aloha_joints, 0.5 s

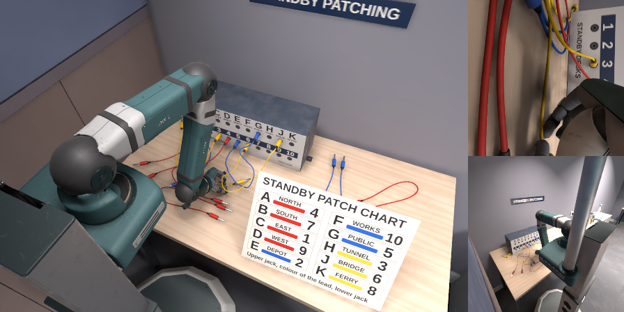R joints 10 87 119 -82 -55, 441 -85 1, 37 -56 -74, 86 51 4, 1, tips 17 31 106, 19 50 107, 6 43 74. Torso joints 792. Base. Camera -149 -433 963, 58 30 -76, 42 -91 -5
[0.172, 1.521, 2.082, -1.429, -0.952, 0.01, 0.017, 0.031, 0.106, 0.019, 0.050, 0.107, 0.006, 0.043, 0.074, 0.792, 0.000, 0.000, 0.000]

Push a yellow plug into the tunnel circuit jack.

[0.173, 1.529, 2.077, -1.429, -0.955, 0.00, 0.018, 0.037, 0.104, 0.020, 0.046, 0.105, 0.006, 0.043, 0.069, 0.792, 0.000, 0.000, 0.000]
